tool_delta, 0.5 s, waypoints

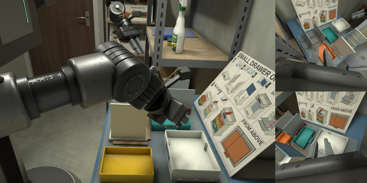R 130 312 458, 57 66 48, 62 2 -78, 21. L 22 248 858, 53 69 -50, -69 0 -73, 16. Base. Camera 1332, 2 46 89, 100 -4 0

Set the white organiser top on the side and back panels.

R440570511447495546500 L500500500 B500500500
